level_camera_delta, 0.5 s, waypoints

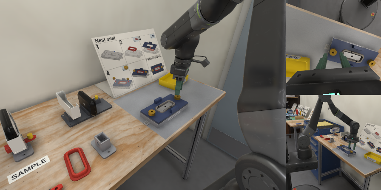R 168 360 624, 1 100 0, -40 0 -92, 40. Base. Camera 440, 1 53 85, 100 -2 0

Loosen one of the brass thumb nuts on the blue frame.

R500536501500500500500 B500500500
